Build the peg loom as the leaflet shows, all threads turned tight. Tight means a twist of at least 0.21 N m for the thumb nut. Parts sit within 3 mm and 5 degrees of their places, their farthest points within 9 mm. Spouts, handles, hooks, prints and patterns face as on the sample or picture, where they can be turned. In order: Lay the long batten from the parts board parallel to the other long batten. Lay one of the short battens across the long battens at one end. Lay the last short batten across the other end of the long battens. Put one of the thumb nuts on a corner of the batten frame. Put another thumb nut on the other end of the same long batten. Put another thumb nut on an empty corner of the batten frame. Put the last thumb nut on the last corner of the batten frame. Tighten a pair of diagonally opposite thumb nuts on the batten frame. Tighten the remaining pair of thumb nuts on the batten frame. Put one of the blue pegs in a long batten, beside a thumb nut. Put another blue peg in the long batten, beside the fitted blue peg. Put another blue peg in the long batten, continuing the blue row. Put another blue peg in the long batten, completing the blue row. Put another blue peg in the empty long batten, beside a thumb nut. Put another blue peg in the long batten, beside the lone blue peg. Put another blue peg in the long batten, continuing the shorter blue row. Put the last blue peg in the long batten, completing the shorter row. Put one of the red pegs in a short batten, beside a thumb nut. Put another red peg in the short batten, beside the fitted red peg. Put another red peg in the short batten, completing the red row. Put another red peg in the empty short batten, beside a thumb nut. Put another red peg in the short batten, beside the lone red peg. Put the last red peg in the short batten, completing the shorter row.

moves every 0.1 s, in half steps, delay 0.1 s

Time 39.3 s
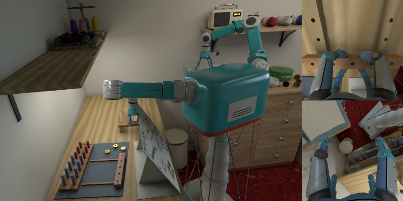C526 R597621629500600500410500457126t500427623i572500623m500572623r428500623e661547606 L466684544501600500561499579041t500526623i527500622m500471622r471500623e452597482

L500508500m497531485
L500508498m497531485
L502508498m497531485
L502508498m497531485
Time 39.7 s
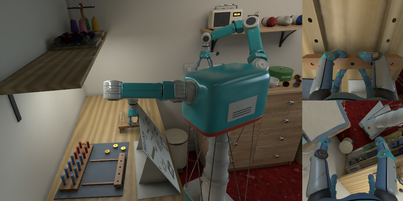C526 R597621629500600500410500457126t500427623i572500623m500572623r428500623e661547606 L466687545501600500561499579041t500526623i527500622m500471622r471500623e452598482

L502508498m497531485
L500508500m497531484
L500508500m497531484
L500508500m497531485
